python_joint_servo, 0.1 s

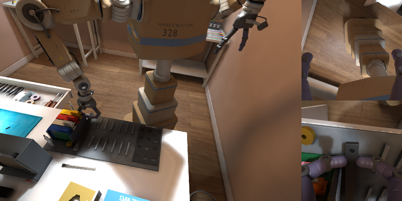R joints 57 88 -119 112 -23 -24 36, 157 -504 29, 10 -4 -99, 44 90 1, 12, tips 0 -15 129, 0 14 130. L joints 143 20 -103 119 -69 45 -78, 281 144 438, 0 0 -100, 0 -100 0, 126, tips 0 75 146, 0 -74 147. Torso joints 570. Base. Camera 682 -431 689, -61 33 -72, 38 92 11
right.servo_j([0.991, 1.536, -2.081, 1.948, -0.408, -0.415, 0.631])
right.gripper.move(0.012)
right.move_thumb(0.000, -0.015, 0.129)
right.move_index(0.000, 0.014, 0.130)
left.servo_j([2.494, 0.342, -1.801, 2.078, -1.196, 0.791, -1.354])
left.gripper.move(0.126)
left.move_thumb(0.000, 0.075, 0.146)
left.move_index(0.000, -0.074, 0.147)
torso.move(0.570)
base.move(0.000, 0.000, 0.000)

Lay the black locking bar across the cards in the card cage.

right.servo_j([0.994, 1.540, -2.079, 1.952, -0.413, -0.415, 0.631])
right.gripper.move(0.000)
right.move_thumb(0.000, 0.004, 0.116)
right.move_index(0.000, -0.016, 0.107)
